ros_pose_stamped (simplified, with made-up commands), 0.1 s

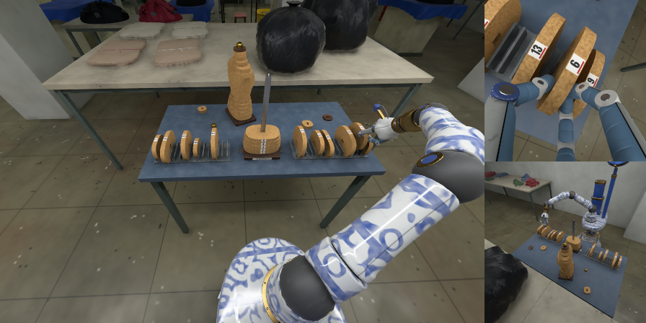R 561 -464 122, 60 4 -80, -4 -100 -7, 10, tips 0 -22 147, 3 6 145, -8 6 143. Base. Head -7 49. Camera 18 141 644, 66 -8 -75, -12 -99 0
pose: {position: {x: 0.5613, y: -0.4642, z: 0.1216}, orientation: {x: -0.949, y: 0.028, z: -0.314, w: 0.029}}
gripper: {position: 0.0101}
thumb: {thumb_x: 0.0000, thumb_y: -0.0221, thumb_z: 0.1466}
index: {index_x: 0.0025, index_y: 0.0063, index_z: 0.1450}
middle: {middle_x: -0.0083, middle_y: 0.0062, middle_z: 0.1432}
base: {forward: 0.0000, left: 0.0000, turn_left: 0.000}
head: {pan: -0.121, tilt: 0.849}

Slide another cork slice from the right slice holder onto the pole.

pose: {position: {x: 0.5795, y: -0.4605, z: 0.1628}, orientation: {x: -0.938, y: 0.067, z: -0.341, w: 0.001}}
gripper: {position: 0.0000}
thumb: {thumb_x: 0.0000, thumb_y: -0.0014, thumb_z: 0.1369}
index: {index_x: -0.0153, index_y: -0.0097, index_z: 0.1288}
middle: {middle_x: 0.0075, middle_y: -0.0044, middle_z: 0.1316}
head: {pan: -0.119, tilt: 0.850}
